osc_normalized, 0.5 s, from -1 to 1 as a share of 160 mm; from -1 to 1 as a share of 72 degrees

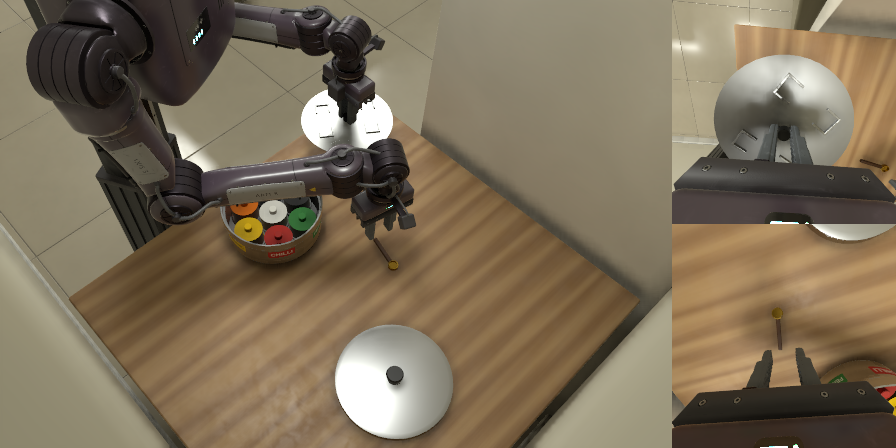R 449 -28 942, -1 0 -100, -66 -75 1, 32. L 305 210 977, 0 -1 -100, 88 -48 0, 17. Base. Camera 590 -715 2016, -18 52 -84, 95 32 0

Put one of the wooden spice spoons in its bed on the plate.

[0.100, -0.029, -0.074, 0.000, -0.001, -0.023, 0.41, -0.007, -0.001, 0.006, 0.000, 0.000, 0.000, 1.00, 0.000, 0.000, 0.000]
